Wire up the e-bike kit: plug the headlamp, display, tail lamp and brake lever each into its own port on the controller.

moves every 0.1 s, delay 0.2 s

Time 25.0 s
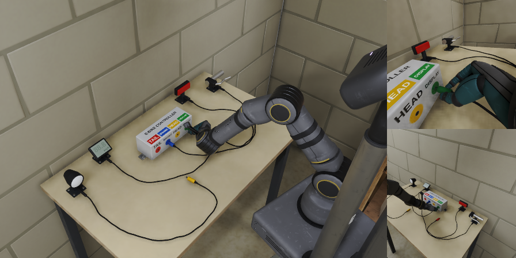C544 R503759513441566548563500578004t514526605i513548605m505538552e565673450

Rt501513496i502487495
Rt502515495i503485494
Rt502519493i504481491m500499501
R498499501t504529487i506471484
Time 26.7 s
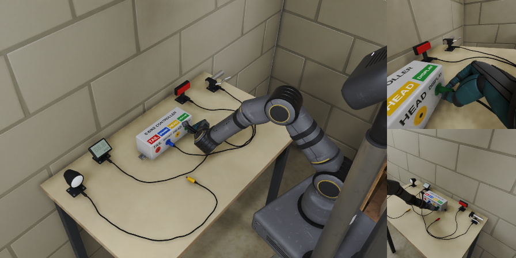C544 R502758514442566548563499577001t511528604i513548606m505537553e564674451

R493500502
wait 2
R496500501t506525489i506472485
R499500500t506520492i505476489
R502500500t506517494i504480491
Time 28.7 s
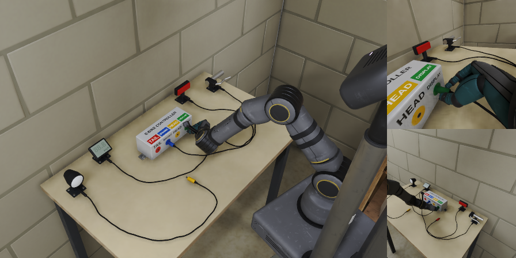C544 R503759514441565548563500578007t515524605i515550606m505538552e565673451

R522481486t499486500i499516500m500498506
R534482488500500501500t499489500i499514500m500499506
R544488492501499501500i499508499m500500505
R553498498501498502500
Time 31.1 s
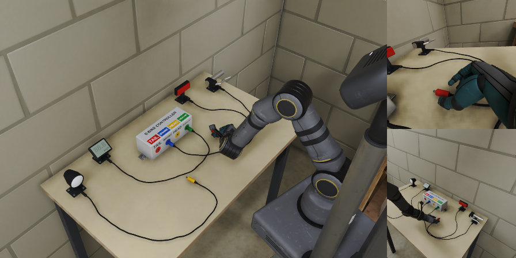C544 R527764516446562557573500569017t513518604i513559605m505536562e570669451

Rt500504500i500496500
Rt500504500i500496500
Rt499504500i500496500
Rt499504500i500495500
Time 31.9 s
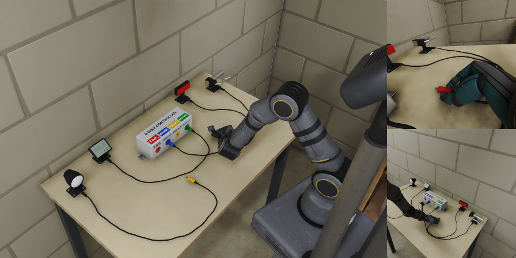C544 R526766517446562557573500569005t513526605i513550606m506536562e568671452

Rt500508497i501492497m500500498
Rm500500497
Rt500505499i500496499
R500499500i501495499m500500497
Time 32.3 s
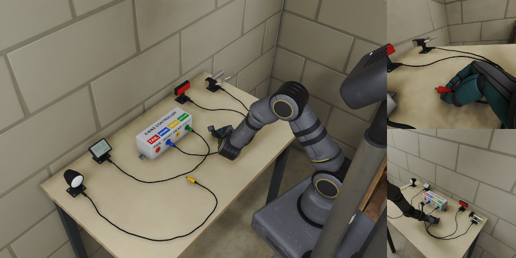C544 R526766517446562557573500569003t513527604i513549605m506536561e568671452

R498494498t500507498i501493498
R495487495m500500497
R489476488500499500500t500508498i501492497
R482470481500498500500t501508498m500500497
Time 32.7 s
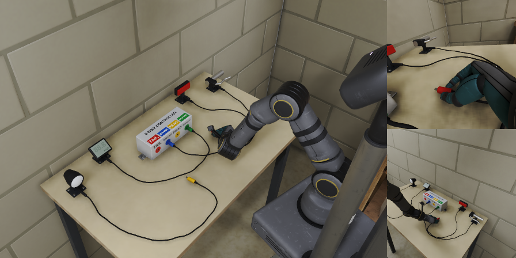C544 R526765517446562557573500569003t513527604i513549605m506536558e568671452

R472472472500497500500
R464480464500497500500
R458490457500497500500i501493498m500501498
R455496454500497500500
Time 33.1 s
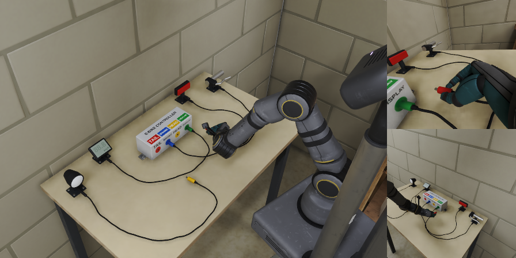C544 R518755509445562556571500570003t513527604i513549605m506537555e571667447

R454499453500497500500
R454500454500497500500
R455501455500497500500
R456502459500497500500
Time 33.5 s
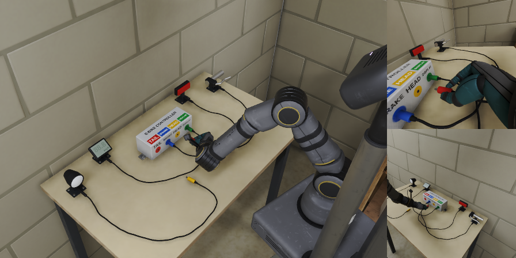C544 R503754493443562554568500573003t513527604i513549605m506538553e566668443

R460506473
R465510488
R475513502t501508498i501491497
R483512508t502510497i502489496
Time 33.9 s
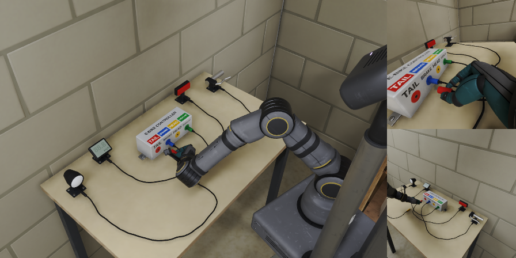C544 R487755479442562552566499575003t513527604i513549605m506538553e558675439

R491507508t501512496i502488495
Rt501508498i501492497
Ri501493498
hold
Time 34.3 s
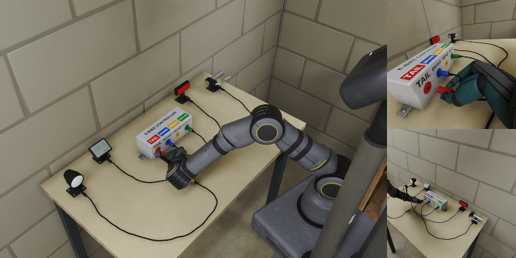C544 R481759481442562552566500575003t513527604i513548605m506538553e552682440

hold
R498499503500499500500
R496499505
R494499506
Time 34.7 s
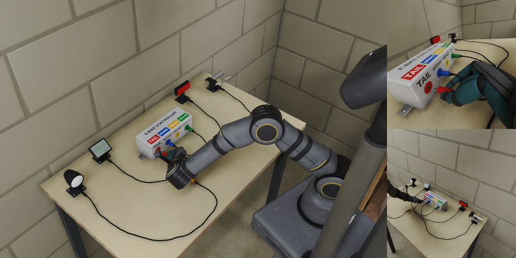C544 R481759481441562552566500575003t513528604i513549606m506538553e552682440

R495499506499500499500
R495499505
R496500505
R496500504
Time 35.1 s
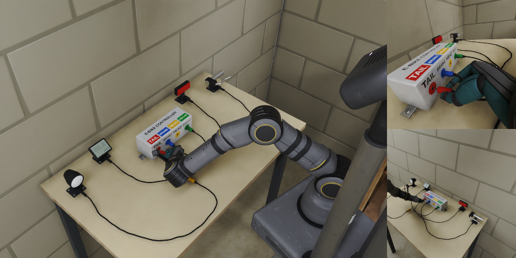C544 R479759483441563551566500575003t513528604i513549606m506538553e552683441

R497499503
hold
R498499502t502509497i502490496
Rt502510497i502488496
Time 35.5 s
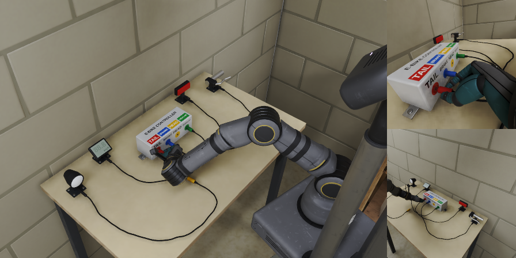C544 R478759484442563551566500575003t513528604i513549606m506538553e551684441

Rt502512496i502486495
Rt502514495i502485494
Rt503519493i504480491
Rt504528487i506471484
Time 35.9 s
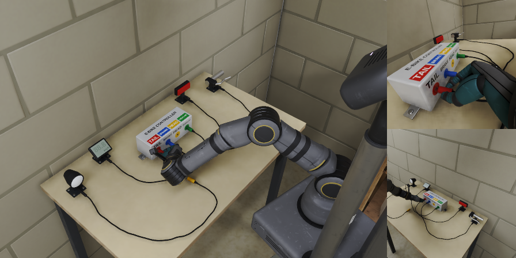C544 R477759484442563551566500575002t513528604i513549605m506538553e551684441

R498500501t505531484i507469481
Rt505531484i507469481
hold
hold
hold
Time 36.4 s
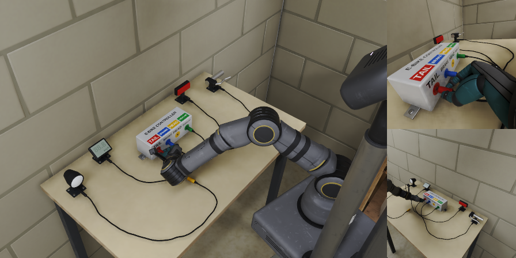C544 R477759484442563551566500575001t513529604i513548605m506538553e551684441

R496500502
R494500503
R492500504
R491500504
R490500505
R490500505
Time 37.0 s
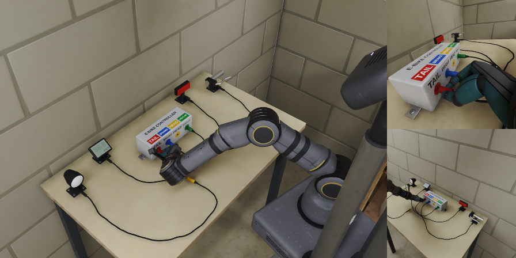C544 R476759484442563551566499575001t513529604i513549605m506538553e550685441

R490500505
R493501503
hold
hold
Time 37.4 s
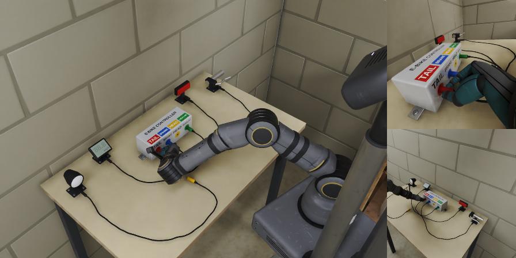C544 R475758485442563552566499575001t512530603i513549605m506538553e550686442

R497501502500499501500t507523490i506473486
R500501501t506518493i504477489
R503501500t506515495i504480492
R505500500t505513496i503483493
R505500500t504512496i503485494
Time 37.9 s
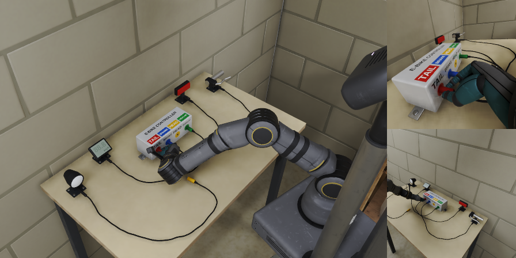C544 R475758485442563552566500575001t512530604i513549605m506538553e550686442

Rt503512496i502486495
Rt503511496i502488495
Rt502511497i502488496
Rt502510497i502489496
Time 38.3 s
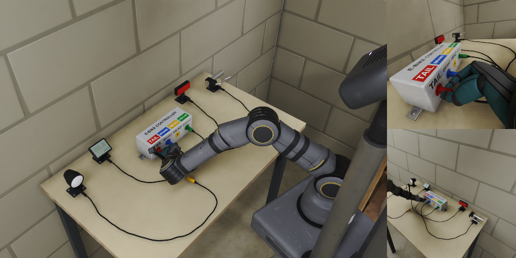C544 R476759485441563551566500576002t514528604i514548605m506538553e551685442

Rt501508498i501492497
R502499500t500503499i500497499
R503499499t500500499i500501500
Rt500499500i500501500
R503498498t500499500i500502500
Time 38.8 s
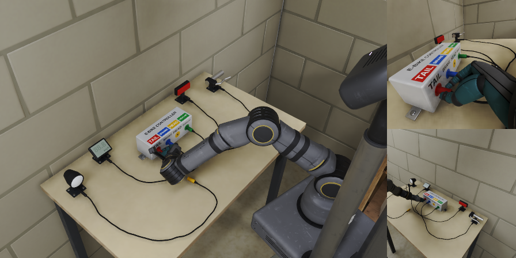C544 R476759485441563551566500575004t514526605i514548605m506538553e551685442

R505495496t500498500i500503500
R509491493t499495500i499507500m500500501
R515484488t499490500i499512500m500500502
R522480482t499486500i499516500m500498506
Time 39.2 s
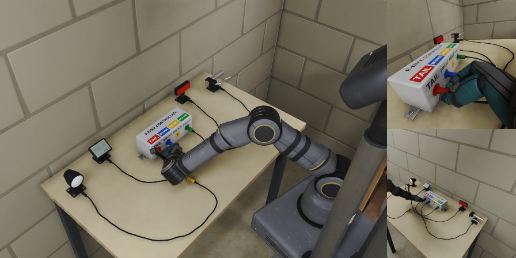C544 R478758484441563551566500575008t514524605i514551605m506538553e551684441

R530482474500499500500t499489500i499513500m500498506
R537487469500497499500m500499506
R542495464500496499500i500503500m500501504
R545500463499495499500
